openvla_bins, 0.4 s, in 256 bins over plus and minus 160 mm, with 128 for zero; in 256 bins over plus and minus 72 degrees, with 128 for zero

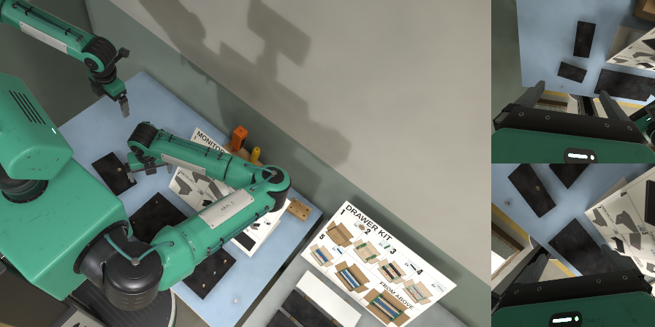R -307 33 1226, -13 48 87, 94 -23 27, 110. L -421 -193 1196, -14 48 86, 77 60 -22, 110. Base. Camera 1378, 14 -48 -86

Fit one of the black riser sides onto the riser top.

76 126 181 130 121 116 255 128 128 128 128 128 128 255 128 128 128
